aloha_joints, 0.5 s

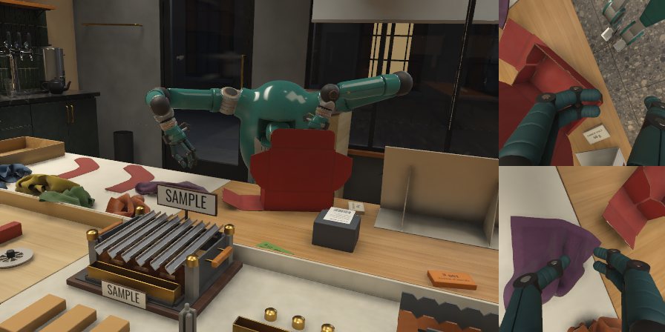R joints 89 80 -60 86 117 -85 -32, 524 -291 128, -10 41 -91, 53 79 29, 34, tips 0 -26 146, 12 25 147, -12 25 146. L joints 130 86 -94 131 110 -65 28, 395 156 176, 6 -25 -97, -75 63 -21, 63, tips 0 96 132, 12 14 125, -12 17 124. Torso joints 402. Base. Camera 1938 176 530, -95 -16 -26, -17 98 4
[2.269, 1.496, -1.639, 2.288, 1.921, -1.139, 0.481, 0.50, 0.000, 0.096, 0.132, 0.012, 0.014, 0.125, -0.012, 0.017, 0.124, 1.559, 1.401, -1.043, 1.507, 2.042, -1.484, -0.558, 0.27, 0.000, -0.026, 0.146, 0.012, 0.025, 0.147, -0.012, 0.025, 0.146, 0.402, 0.000, 0.000, 0.000]

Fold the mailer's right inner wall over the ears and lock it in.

[2.271, 1.497, -1.638, 2.293, 1.920, -1.139, 0.485, 0.51, 0.000, 0.096, 0.132, 0.012, 0.015, 0.125, -0.012, 0.017, 0.124, 1.558, 1.404, -1.042, 1.511, 2.042, -1.483, -0.558, 0.27, 0.000, -0.026, 0.146, 0.012, 0.025, 0.147, -0.012, 0.025, 0.147, 0.402, 0.026, 0.014, 0.198]
